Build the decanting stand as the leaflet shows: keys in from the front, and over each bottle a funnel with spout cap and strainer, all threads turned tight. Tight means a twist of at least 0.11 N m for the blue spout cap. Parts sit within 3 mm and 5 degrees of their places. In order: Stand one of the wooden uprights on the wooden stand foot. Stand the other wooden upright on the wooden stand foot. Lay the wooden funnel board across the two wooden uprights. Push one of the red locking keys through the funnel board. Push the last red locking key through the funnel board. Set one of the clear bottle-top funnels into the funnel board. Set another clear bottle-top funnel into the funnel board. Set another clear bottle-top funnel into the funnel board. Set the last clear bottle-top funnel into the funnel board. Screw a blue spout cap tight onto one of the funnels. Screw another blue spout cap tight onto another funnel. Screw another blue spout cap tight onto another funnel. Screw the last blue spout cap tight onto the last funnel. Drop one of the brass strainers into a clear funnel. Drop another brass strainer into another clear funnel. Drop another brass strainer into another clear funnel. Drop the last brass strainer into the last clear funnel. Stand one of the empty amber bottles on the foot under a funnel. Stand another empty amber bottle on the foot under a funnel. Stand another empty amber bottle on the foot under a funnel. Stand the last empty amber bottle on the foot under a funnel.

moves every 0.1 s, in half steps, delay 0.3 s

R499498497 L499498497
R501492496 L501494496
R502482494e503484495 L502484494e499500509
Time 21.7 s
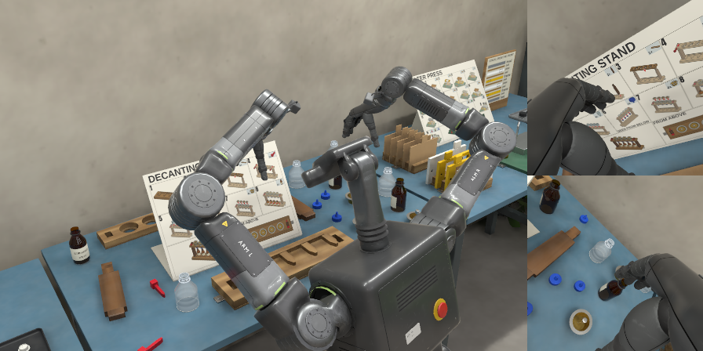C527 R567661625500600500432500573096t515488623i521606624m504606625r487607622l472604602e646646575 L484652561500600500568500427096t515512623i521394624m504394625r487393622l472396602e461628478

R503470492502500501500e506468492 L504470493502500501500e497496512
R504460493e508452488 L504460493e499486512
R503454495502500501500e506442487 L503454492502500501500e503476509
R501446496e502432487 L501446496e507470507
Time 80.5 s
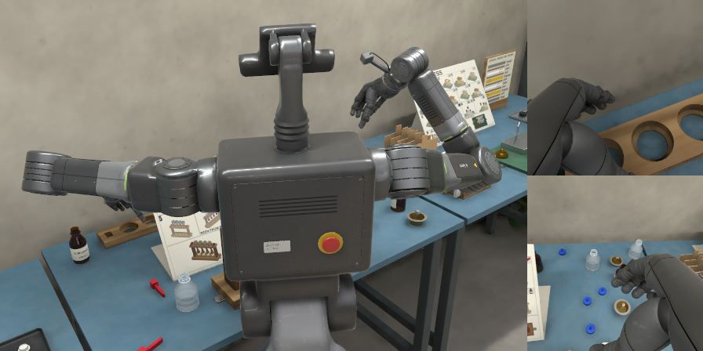C527 R559631594458591497494500600073t515503624i521590626m504591625r488591621l472592608e623648540 L391707608536590524555500417096t515511623i521395624m504394626r487394622l473399604e376624509

L500496498
hold
hold
L502496498
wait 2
L508514504
L515532509498500502500
L519544511
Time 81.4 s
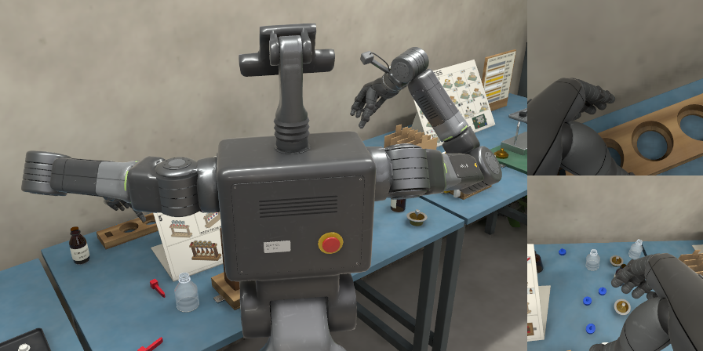C527 R559631594458591497494500600073t515503624i521590626m504591625r488591621l472592608e623648540 L391707608536590524555500417096t515511623i521395624m504394626r487394622l473399604e376624509

L521544513
L517540509500498500500
L514530507
L508514502
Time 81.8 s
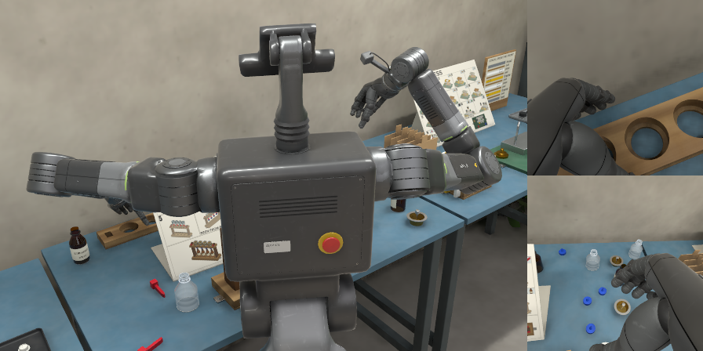C527 R559631594458591498494500600073t515503624i521590626m504591625r488591621l472592608e623648540 L393712610535591523555500417096t515511623i521395624m504394626r487394622l473399604e378627513

L504504500
hold
hold
Lt500495501i500503501m500502500r500502500l499503502
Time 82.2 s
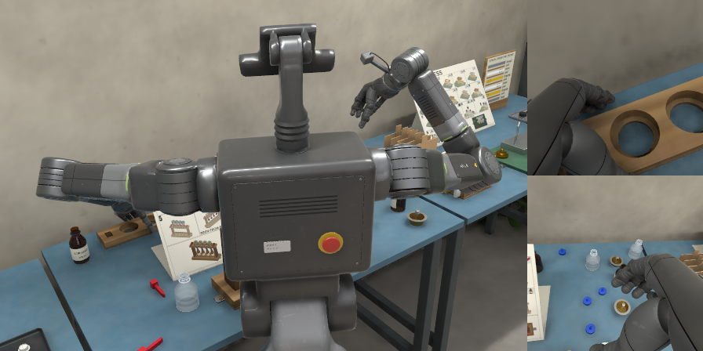C527 R559631594458591497494500600073t515503624i521590626m504591625r488591621l472592608e623648540 L396719611535591523556499417096t515511623i521395624m504394626r487394622l473399604e380632516

Lt500492501i500505501m500504500r500505500l499505503
Lm500504500
Lt500495500i500505500m500505500r500504500l500504502
Lt500496500i500504500m500505500r500504500l500501500
Lt500496500i500504500m500505500r500505500
Lt500501500i500504500m500505500r500504500
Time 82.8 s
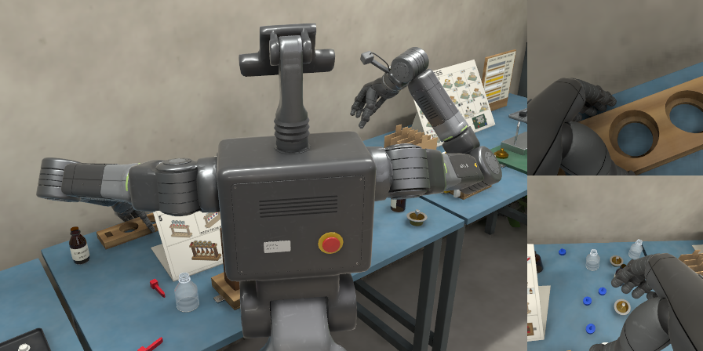C527 R560631594458591497494500600073t515503624i521590626m504591625r488591621l472592608e623648540 L396719611535591523556500417090t515504625i521400626m504398625r487398622l472404607e380632516

Li500504500m500505500r500505500
Li500504500m500505500r500505500l500498499
Li500504500m500505500r500505500
Li500504500m500505500r500505500
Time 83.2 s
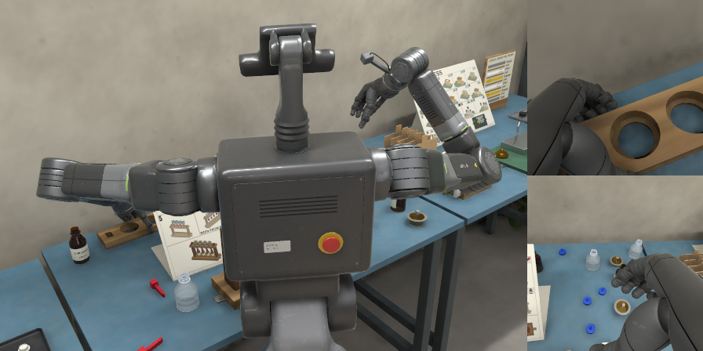C527 R560631594458591497494500600073t515503624i521590626m504591625r488591621l472592608e623648540 L396719611535591523556500417082t515502624i521405626m504404625r487403622l473407608e380632516

Li500504500m500505500r500505500
Li500499500m500505500r500505500
Lt500482501i500507500m500503499r500504500l499502501
Lt501463499i500516500m500507499l499503501
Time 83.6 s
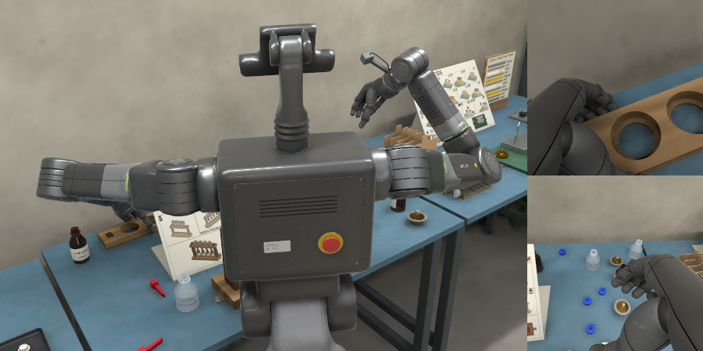C527 R560631594458591497494500600073t515503624i521590626m504591625r488591621l472592608e623648540 L396719611535591523556500417079t515503624i521410626m504410625r487409622l473407608e380632516

Lt503448494i500524498m500511499r500506500l499503501
L500494498t502451494m500512499l500503501
L500478498t502451492i499526497m501514498l500504501
L500460500e494474496
L500450500i500526497l500503501e492468492
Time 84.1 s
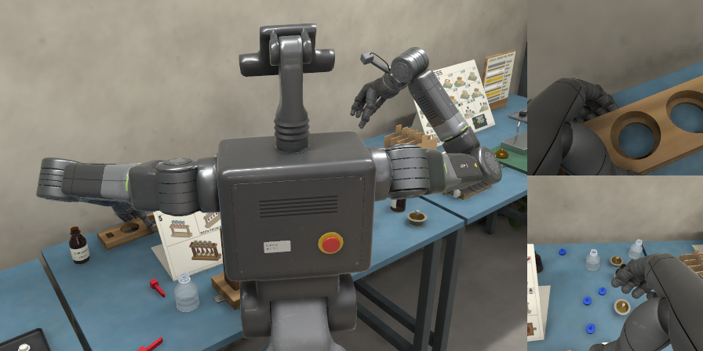C527 R560631594458591497494500600073t515503624i521590626m504591625r488591621l472592608e623648540 L396719611535591523556500417074t516500625i521411626m504411625r487412622l473410609e380632516

L502454498t500452492r501507500e493474490
L502472496e496486496
L502486498
Lt499452492l501502500
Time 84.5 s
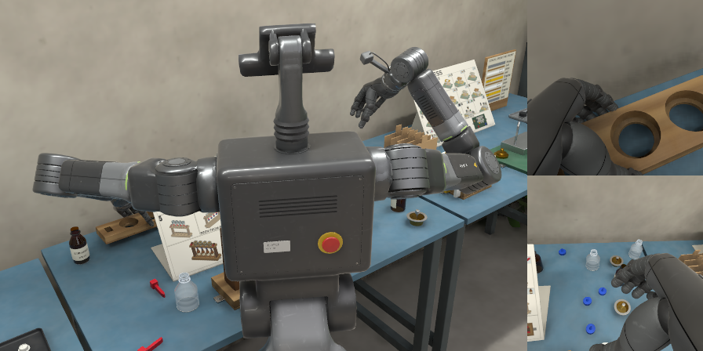C527 R559631594458591497494500600073t515503624i521590626m504591625r488591621l472592608e623648540 L395714612535591523556500417073t517500625i520411625m504411625r487412622l473411609e379628515

hold
L500492498
R502504498 L502472498502502498500l499503501
R502510498 L502446498
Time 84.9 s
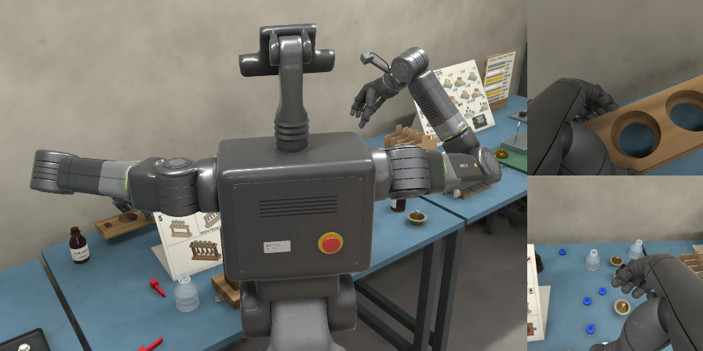C527 R559631594458591497494500600073t515503624i521590626m504591625r488591621l472592608e622648540 L396711611535591523556499417073t517500625i521411626m504411625r487412622l473410609e378626514

R502514498 L502418498
R502514498 L500402498500502500500
R500514500 L500392498
R500516500e500506496 L502388498e492466471
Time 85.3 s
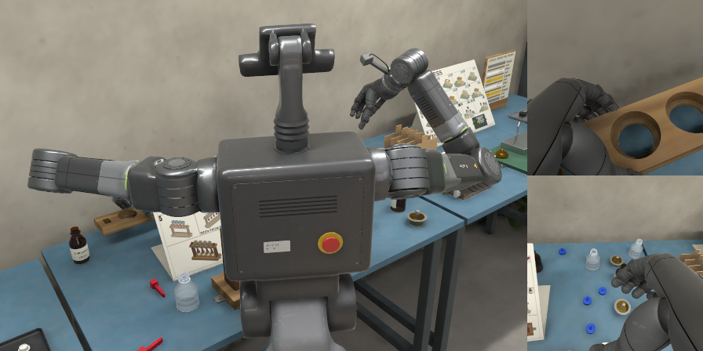C527 R559633595458591497494500600073t515503624i521590626m504591625r488591621l472592608e623649540 L396706611535591523555500417073t516500625i521412626m504411625r487412622l473411609e377624513

R500514500e502510492 L504388496500502498500e494470474
R502514500 L502388498500504498500e495474478
R502510498 L502388498
R502508498500498500500 L502390498500502500500t499452492
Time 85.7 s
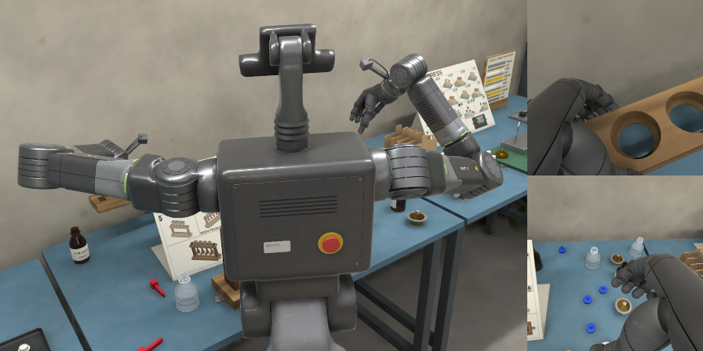C527 R559636595458591497494500600073t515503624i521590626m504591625r488591621l472592608e623650538 L395685611535591523555500416073t516500625i521412626m504411625r487412622l473411609e375617506

L502388496500504500500
L506390494
L525398487502508500500
L547410477502514500500
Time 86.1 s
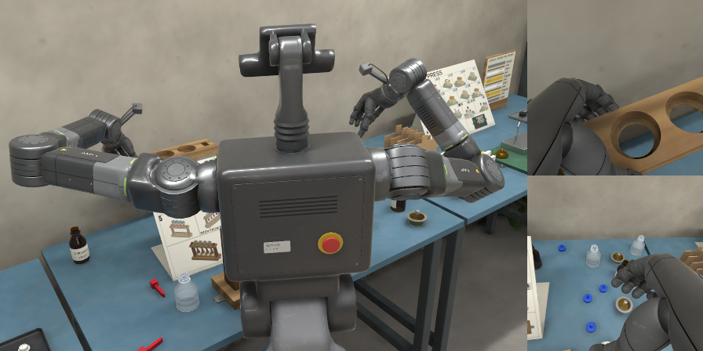C527 R559639595458591497493500600073t515503624i521590626m504591625r488591621l472592608e623652537 L395663611536591522553499415073t516500625i521412626m504411625r487412622l473411609e374612502

L572436466500522498500e500484492
L587464457500526498500e499490488
L595486454500528498500e497500488
L599494450500528498500e498500492
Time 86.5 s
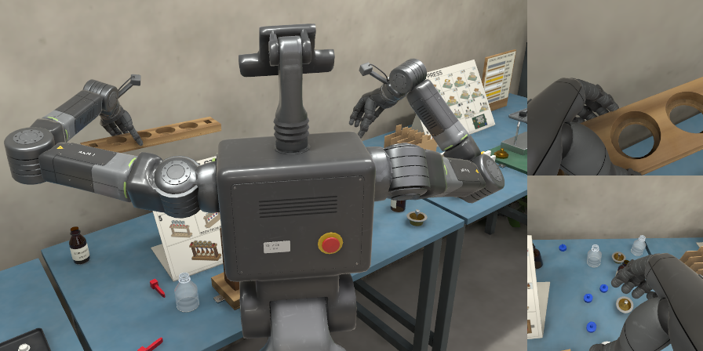C527 R559639595458591497493500600073t515503624i521590626m504591625r488591621l472592608e623652537 L400643609536591520548500412073t516500625i521412626m504411625r487412622l473411609e375609501

L597498452500528498500
L597498452502526498500
L591496455502526498500
L583496459500524498500
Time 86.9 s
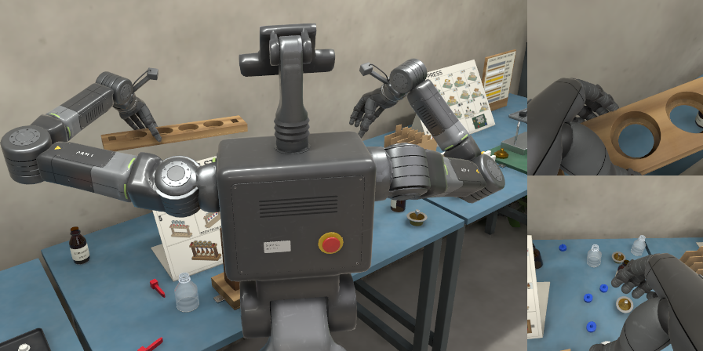C527 R559639595458591497493500600073t515503624i521590626m504591625r488591621l472592608e623652537 L419638600540591512531500405073t516500625i521412626m504411625r487412622l473411609e374608499

L568496468500520498500t498452492
L550498475500514498500
L527496486
hold
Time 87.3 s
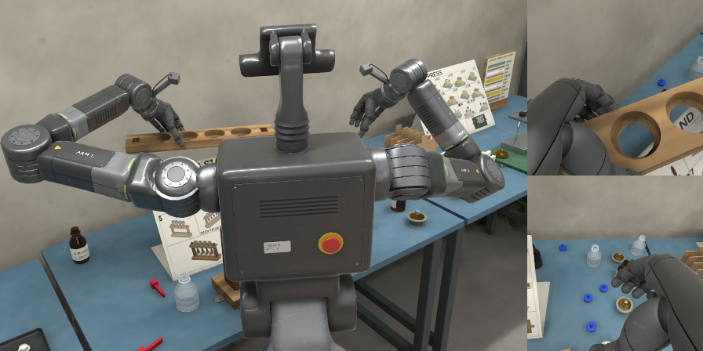C527 R559639595458591497493500600073t515503624i521590626m504591625r488591621l472592608e623652537 L438638590542591506513500401073t516500625i521412626m504411625r487412622l473411609e374607500

hold
hold
L500498500
B499500501
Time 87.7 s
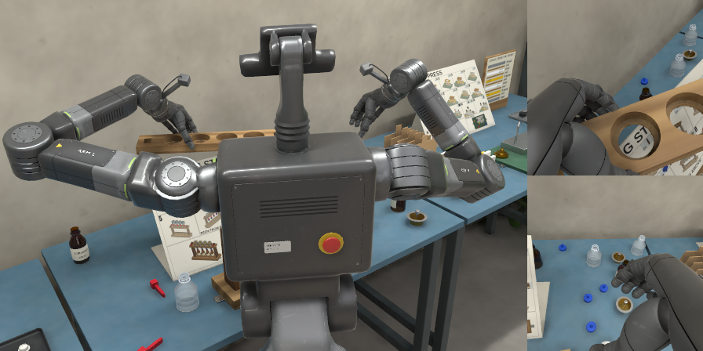C527 R559639595458591497493500600073t515503624i521590626m504591625r488591621l472592608e623652537 L444638587542591503507500400073t514500624i521412626m504412625r487412622l473410609e375607501

B494498508
B484495520
R502498494 B471491536
Lt500452492 B460488550
B451485561
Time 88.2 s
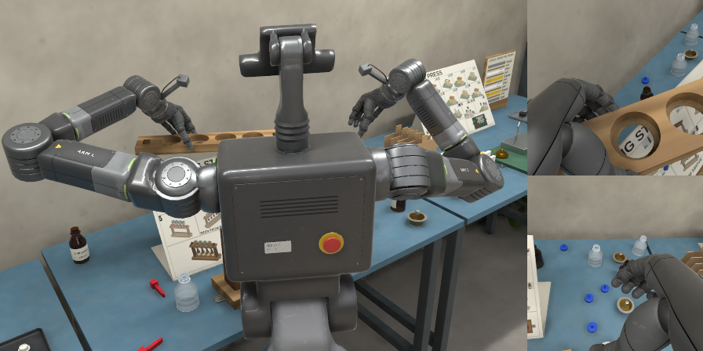C527 R558639595458591496492500600073t515503624i521590626m504591625r488591621l472592608e623652537 L443639586542590503508500400073t514500624i521412626m504412625r487412622l473410609e375607499

B445482569
B441480574
B441480576
B442480574
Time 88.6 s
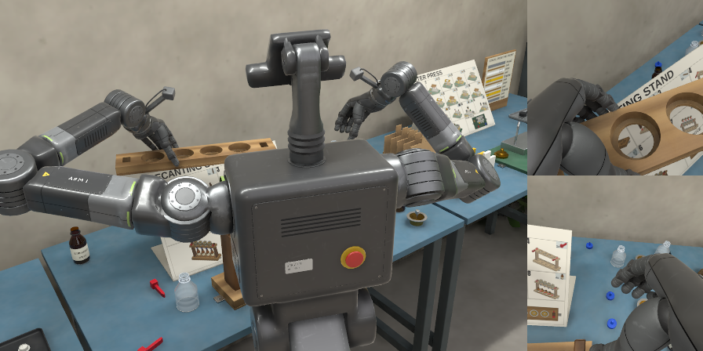C527 R547639583459591490477500597073t515503624i521590626m504591625r488591621l472592608e621652536 L435638557541590510523500403073t515500624i521412626m504412625r487412622l473410609e380607466

Lt501452493l499502501 B447482568
B452484561
B462488549
Ll500502501 B472491536
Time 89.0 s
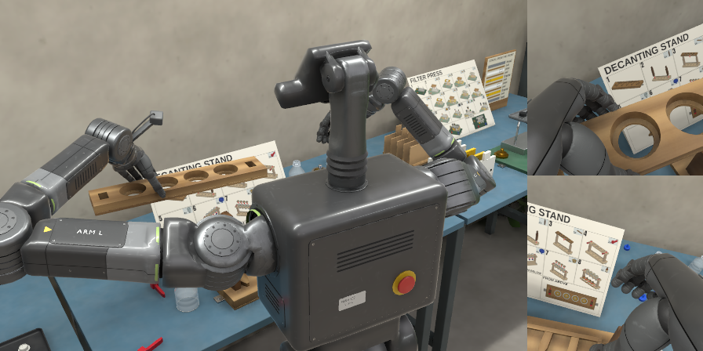C527 R536639566462591482456500590073t515503624i521590626m504591625r488591621l472592608e617652536 L432639516538590519543500410073t515500624i521412626m504412625r487412622l473410609e397607416

B483495522
L496500507498502499500
hold
hold
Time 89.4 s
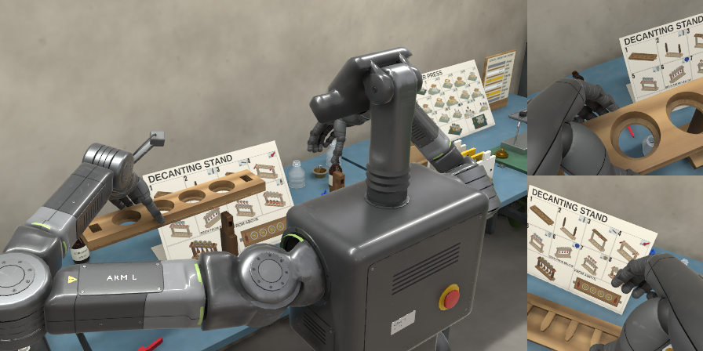C527 R531638554465591477445500583073t515503624i521590626m504591625r488591621l472592608e615652535 L435638490535590524555501417074t515500624i521412626m504412625r487412622l473409609e415607383

L498498499
hold
hold
hold
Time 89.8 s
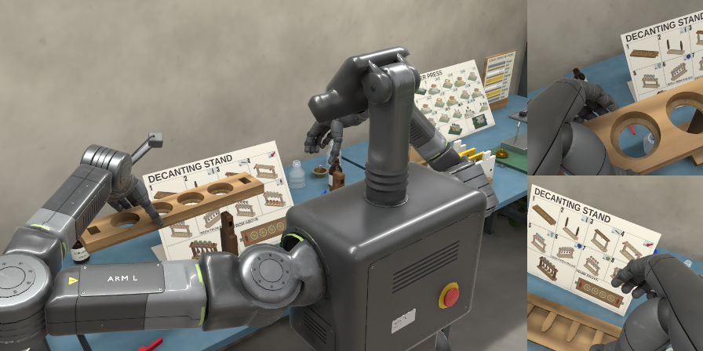C527 R529639555465591476444500583073t515503624i521590626m504591625r488591621l472592608e614652535 L434639490536591523555500416074t515500624i521412626m504412625r487412622l473409609e417607381

hold
hold
B500497500
B500488500
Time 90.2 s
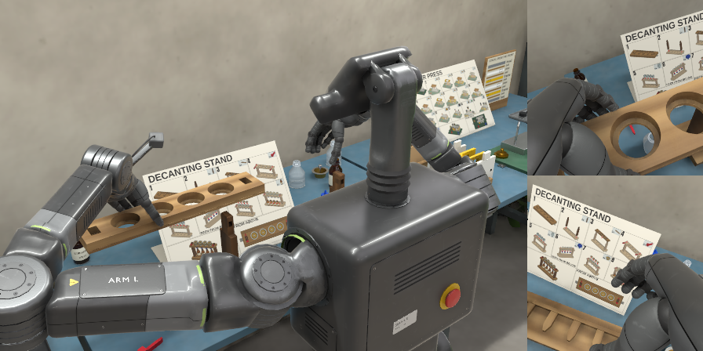C527 R530639554465591477444500583073t515503624i521590626m504591625r488591621l472592608e615652535 L434639490535591523555500416074t515500624i521412626m504412625r487412622l473409609e417607381

B500473499
B500459499
B500451499
B501452499
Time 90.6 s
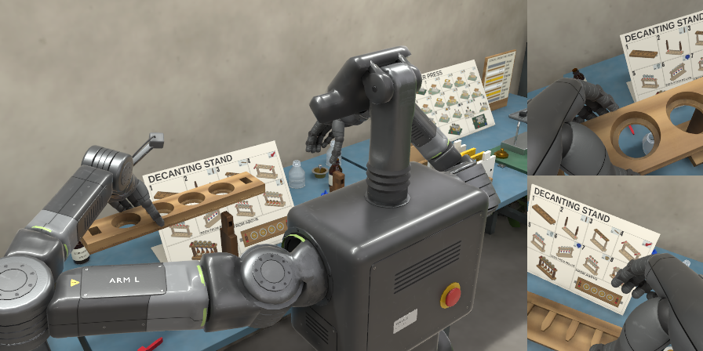C527 R531639555465591477444500583073t515503624i521590626m504591625r488591621l472592608e616652536 L435639491536590524555500416074t515500624i521412626m504412625r487412622l473409609e418607382

B501460499
B500474499
hold
hold
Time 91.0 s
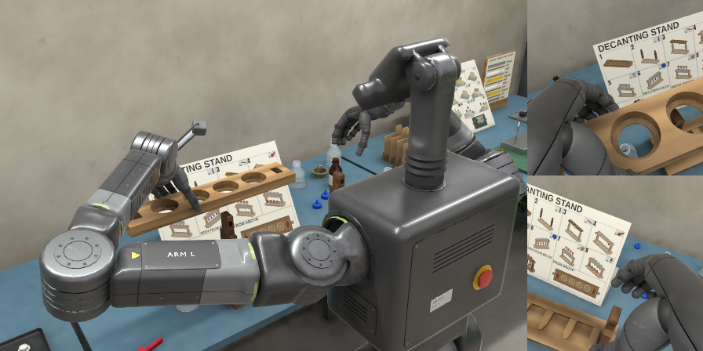C527 R551639567464590476445500583073t515503624i521590626m504591625r488591621l472592608e632652546 L455638504535591523554500416074t515500624i521412626m504412625r487412622l473409609e433606393

hold
hold
hold
hold
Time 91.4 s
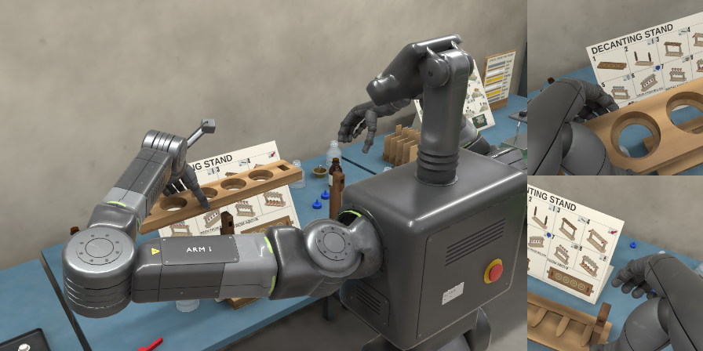C527 R552639568465591477445500583073t515503624i521590626m504591625r488591621l472592608e636652550 L455639504536590523555500416074t515500624i521412626m504412625r487412622l473409609e439607395

hold
hold
hold
hold
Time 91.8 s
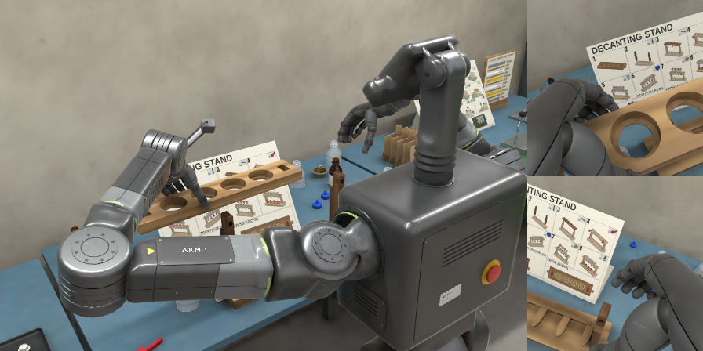C527 R553639569465591477445500583073t515503624i521590626m504591625r488591621l472592608e637652549 L457639505535591523554500416074t515500624i521412626m504412625r487412622l473409609e438607396

L517502514
L536506533t502452493m500513499l500501500
L553510551
L561512561501502498500
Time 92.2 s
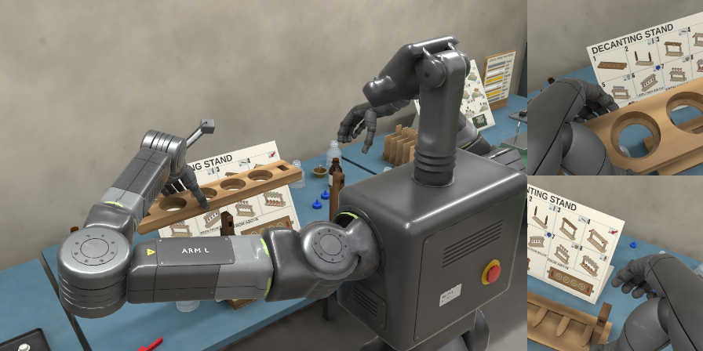C527 R552639568465591477445500583073t515503624i521590626m504591625r488591621l472592608e637652549 L456639505535591523555500416074t515500624i521412626m504412625r487412622l473409609e439607396

L568516568e498468584
L570516569e502470592
L574516570e508472598
L574516570503502499500t499451492e514478600
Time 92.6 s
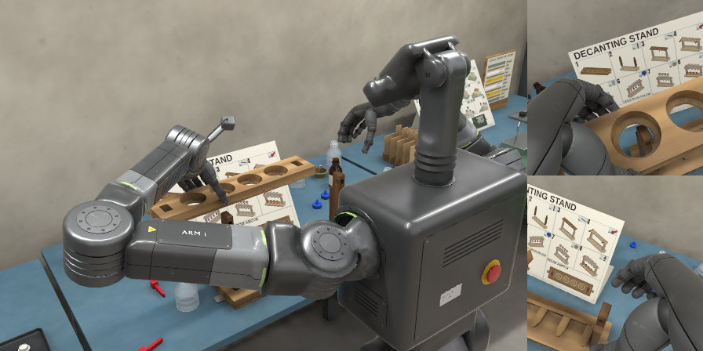C527 R552639569465591477445500583073t515503624i521590626m504591625r488591621l472592608e637652549 L467642516536590523554500416073t517501625i521412626m504412626r487412622l473410609e437603407

L572516568e519482599
L571514567e523488596
L565518561501500498500e524496587
L553524551e523506575
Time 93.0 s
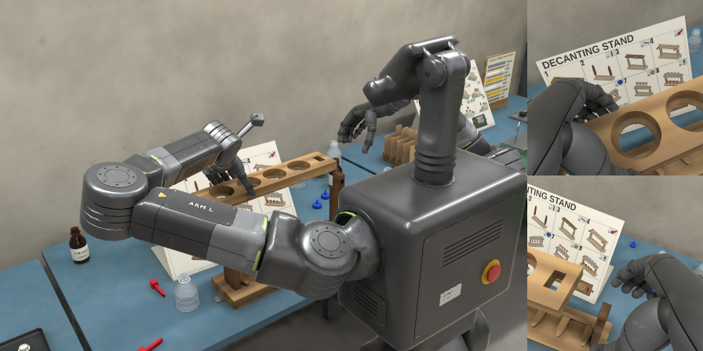C527 R552639569465591477445500583073t515503624i521590626m504591625r488591621l472592608e637652549 L482646531536590523553500415073t517501625i521412626m504412626r487412622l473410609e438597427

L531530530t498451492e513514546
L512532508e503518521
L501520496e496512502
Le497506498
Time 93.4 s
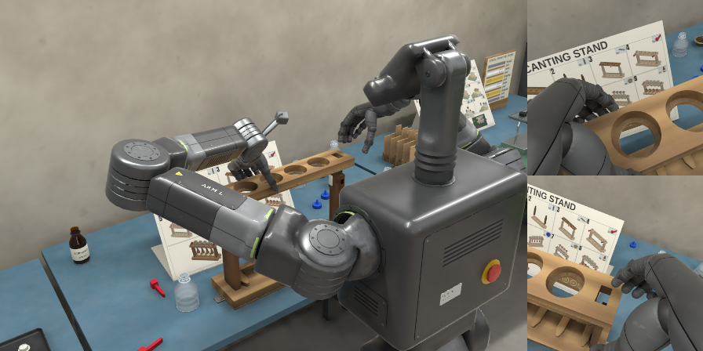C527 R553639569465591477445500583073t515503624i521590626m504591625r488591621l472592608e637652549 L494651544537590522553500415073t517501625i521412626m504412626r487412622l473410609e444595446

hold
L499496497501500498500
L498496499
L498502499
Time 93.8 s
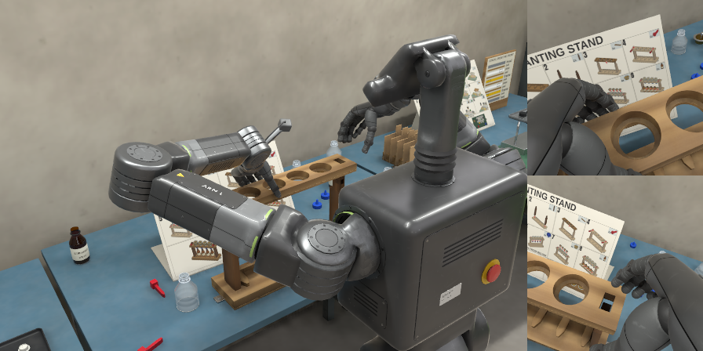C527 R553639569465591477445500583073t515503624i521590626m504591625r488591621l472592608e637652549 L495655544537590523553500415073t516501624i521412626m504412626r487412622l473410609e444598448

L499506497t497451492m501513498
L499510497
L499508497503500499500
L499508497
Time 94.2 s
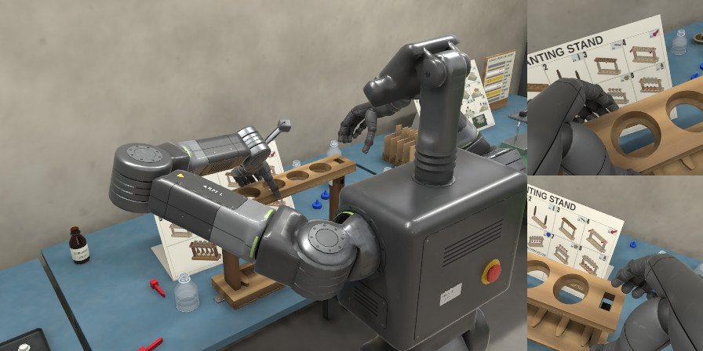C527 R553639569465591477445500583073t515503624i521590626m504591625r488591621l472592608e637652549 L495656544537590523553500415073t516501624i521412626m504412626r487412622l473410609e444598448

L499508497
L499508497
L501508498
L501510498
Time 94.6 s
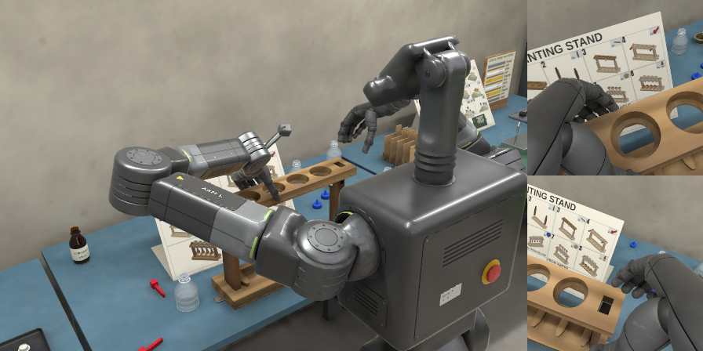C527 R553639569465591477445500583073t515503624i521590626m504591625r488591621l472592608e637652549 L495658544537590524553501415073t515501624i521412625m504412626r487412622l473409609e443600449

L499510497
L499508497
L499508497
L501508496
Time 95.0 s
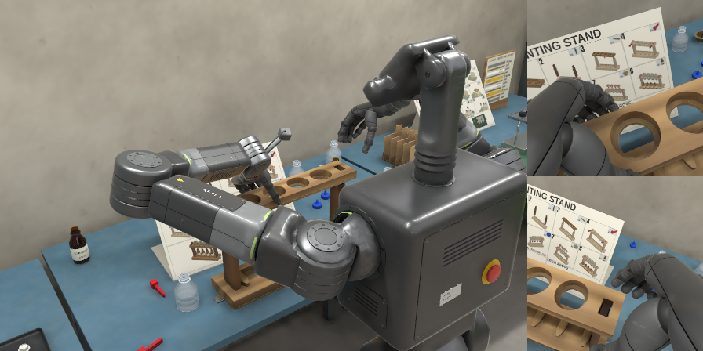C527 R553639569465591477445500583073t515503624i521590626m504591625r488591621l472592608e637652549 L495661544537590524553501415073t515501624i521412625m504412626r487412622l473409609e443601449

L499508497
L499508497
L499510497e502500504
L499510497e502500504
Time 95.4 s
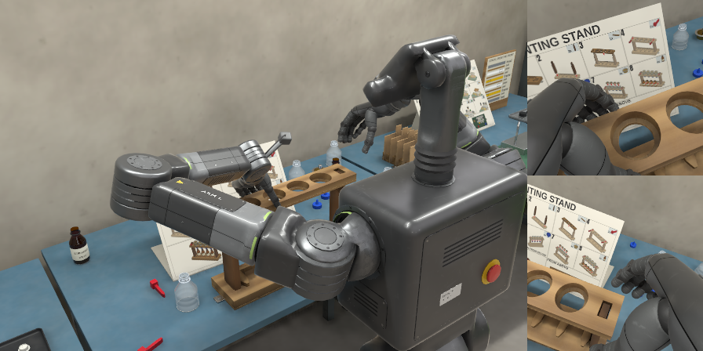C527 R553639569465591477445500583073t515503624i521590626m504591625r488591621l472592608e637652549 L495663544537590524553501415073t515501624i521412625m504412626r487412622l473409609e443603450

L499508497
L501508496
L501508496
L499508497
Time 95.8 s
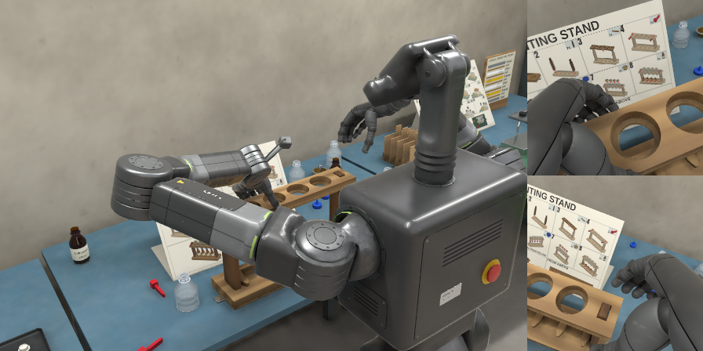C527 R553639569465591477445500583073t515503624i521590626m504591625r488591621l472592608e637652549 L495666544537590524553501415073t515501624i521412625m504412626r487412622l473409609e443604450

L499508497
L499508497
L499508497
L499508497500502500500
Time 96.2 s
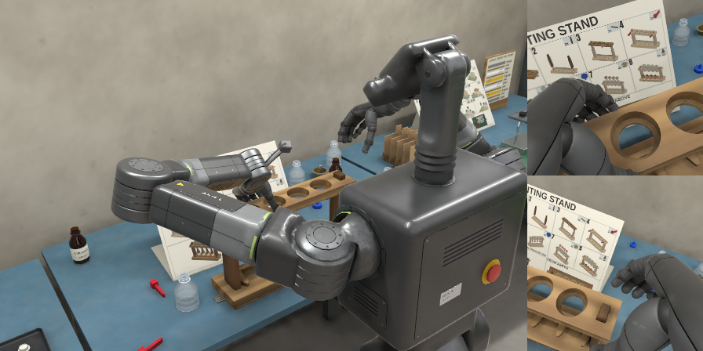C527 R553639569465591477445500583073t515503624i521590626m504591625r488591621l472592608e637652549 L495668544537590524553501415073t515501624i521412625m504412626r487412622l473409609e443605451

L499508497
L499508497
L499506497
hold
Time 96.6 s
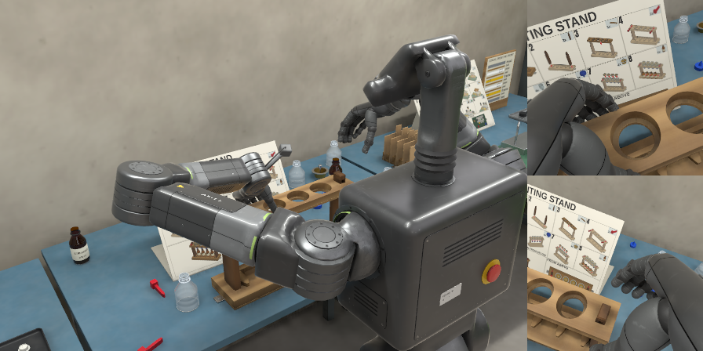C527 R553639569465591477445500583073t515503624i521590626m504591625r488591621l472592608e637652549 L495671544537590523552501415073t515501624i521412625m504412626r487412622l473409609e443607451

L499504497r501507500l498500500
hold
hold
Ri499501500m500499500
Rt500497500i498504500m500487497r500495500l500499500
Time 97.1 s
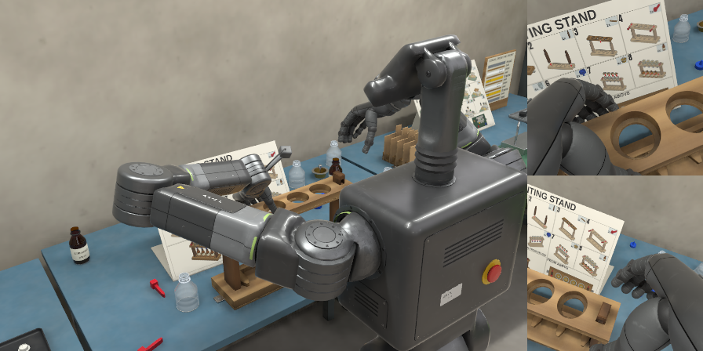C527 R553639569465591477445500583073t515503624i521590626m504591625r488591621l472592608e637652549 L495671544537590523553501415073t516501624i521412625m504412626r488412622l473409609e443608451

Rt500492500i496510500m501466483r500473492l502484503
Rt500488499i495513498m502458464r501453470l506458493
Rt500488499i496510498m502470458r502459453l507448468
Rm501486472r502479455l504467453
Rr500495475l501490461
Rm500498493r501499492l499501481
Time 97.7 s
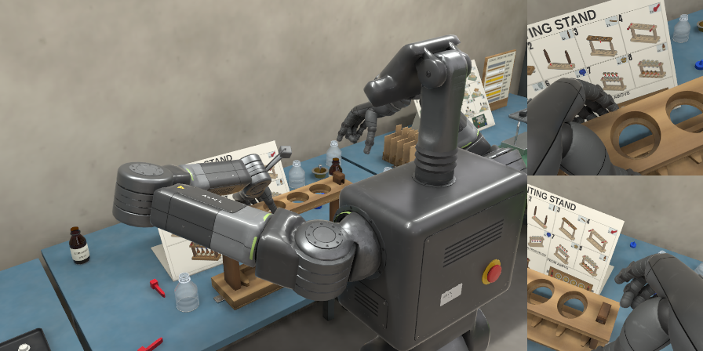C527 R553639569465591477445500583069t515495624i517600625m505557607r488561611l475572610e637652549 L495671544537590523553501415073t516501624i521412625m504412626r488412622l473409609e443608451

Rm501500495r500500498l501500496
Rl501500498
Rr500500499 L499498497
Rr500500499
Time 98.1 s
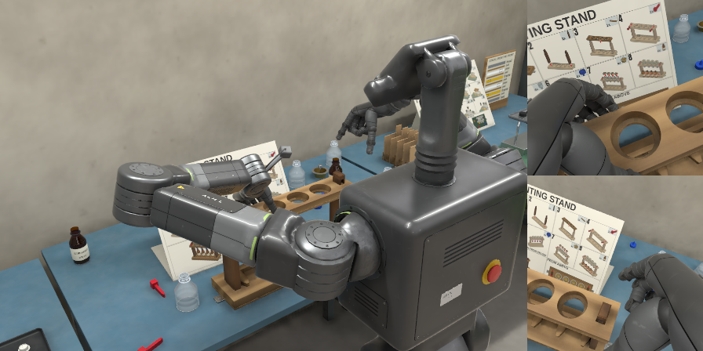C527 R553639569465591477445500583071t515488623i515605624m506543578r489540568l478539562e637652549 L495671544537590523553501415073t516501624i521412625m504412626r488412622l473409609e443608451

hold
L499498497
L499496497l500501500
hold
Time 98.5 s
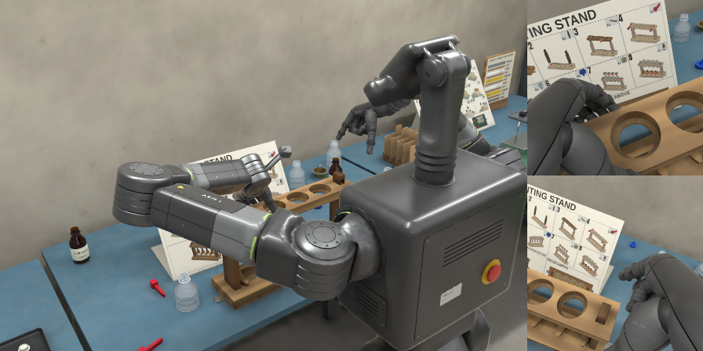C527 R553639569465591477445500583072t515488623i515605624m507544575r490540566l479539560e637652549 L495671544537590523553500415073t515501624i521412625m504412626r488412622l473409609e443607451

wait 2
L501498496500500500500t498460496i500520499m501510499r501505500l499500500
Lt499485501i500508500m500504500r500502500l499500500
L501498498t500501500i500499500m500499500r500499500l500499500
Lt500501500i500499500m500499500r500499500
Lt500501500i500498500m500498500r500498500l500497499
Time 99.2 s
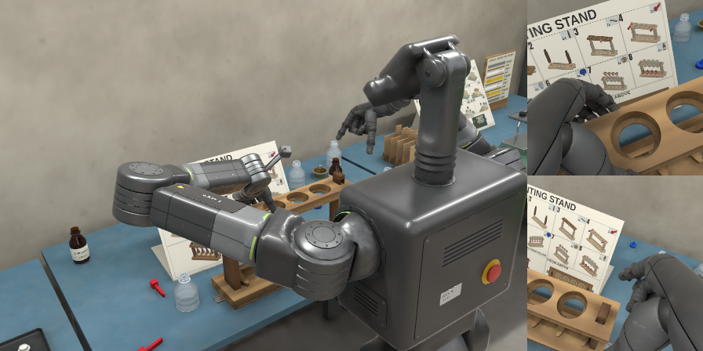C527 R553639569465591477445500583072t515488623i515605624m507544575r490540566l479539560e637652549 L495671544536590523553500415074t515501624i521412626m504412626r488412622l473409609e443607451

Lt500501500i500498500m500498500r500497500l500497499
Lt500504500i500494500m500494500r500494500l500495498
Lt500509499i500489500m500487500r500486500l499491496
Lt499506499i500492500l499492496
Lt499502500i500494500
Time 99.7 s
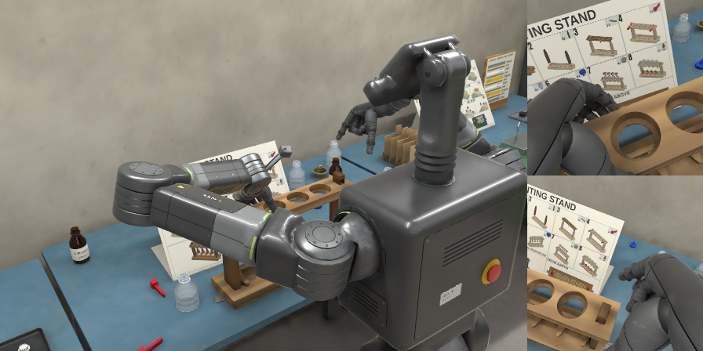C527 R553639569465591477445500583072t515488623i515605624m507544575r490540566l479539560e637652549 L495671544536590523553500415080t516504624i521410626m504410626r488410622l473407608e443607452

L499496497t500498501
L497480493i500498500
L490460489i500499500
L474444471
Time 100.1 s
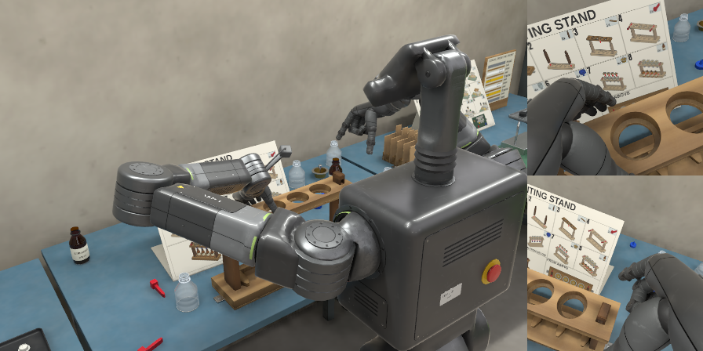C527 R553639569465591477445500583072t515488623i515605624m507544575r490540566l479539560e637652549 L495671544537590523552500415096t515511623i521399625m504397626r487396622l473400604e443607452

L453440451
L438444434500498500500e477472407
L433448428e479478396
L431450426e485488395
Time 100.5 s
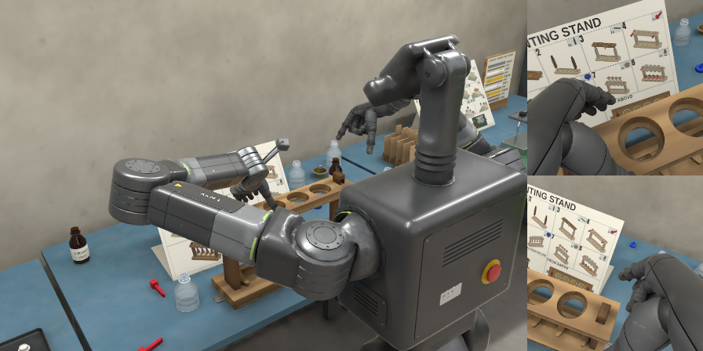C527 R553639569465591476445500583072t515488623i515605624m507544575r490540566l479539560e637652549 L492665542537590523553500415096t515509624i521397625m504397626r487396622l473400605e442604447

L430450428
L431452426497498501500
L433452428
L436454430499498502500
